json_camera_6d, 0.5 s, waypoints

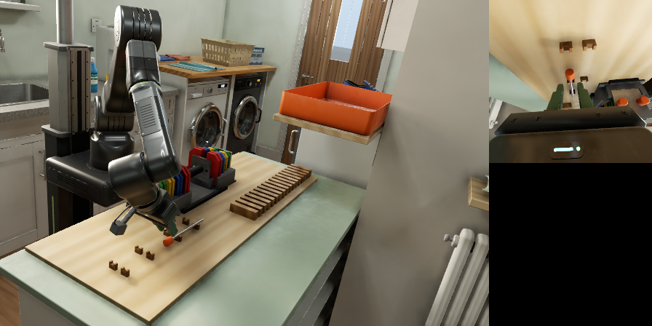R -189 160 945, 17 61 78, -86 -29 42, 27. Base. Camera 573, 14 -93 -35
{"arm": {"position": [-0.189, 0.160, 0.945], "rotation": [-0.475, 0.741, -0.475, -0.863, -0.287, 0.415], "gripper": 0.027}, "base": [0.000, 0.000, 0.000]}

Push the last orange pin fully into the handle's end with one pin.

{"arm": {"position": [-0.193, 0.195, 0.960], "rotation": [-0.477, 0.735, -0.482, -0.863, -0.288, 0.416], "gripper": 0.027}, "base": [0.000, 0.000, 0.000]}
